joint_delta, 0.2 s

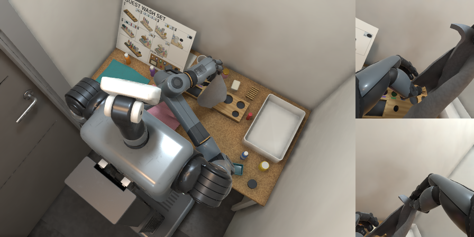R joints 23 6 -62 104 -54 -97 74, 509 26 381, 60 -21 -77, 73 -26 63, 1, tips 15 37 124, 24 53 126, 6 56 126, -13 47 121. L joints -11 11 -24 108 26 -26 53, 536 49 219, 28 -86 -42, -95 -31 1, 30, tips 17 -24 124, 26 -70 125, 6 -71 124, -15 -71 121. Torso joints 854. Base. Camera -70 -226 1408, 29 22 -93, 60 -80 0

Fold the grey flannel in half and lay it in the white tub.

R501499500501500499499499t507536482i498476489m500486493r499500500 L512501483481470516534501t500501500i500499500m500500500r500500500 B500500500
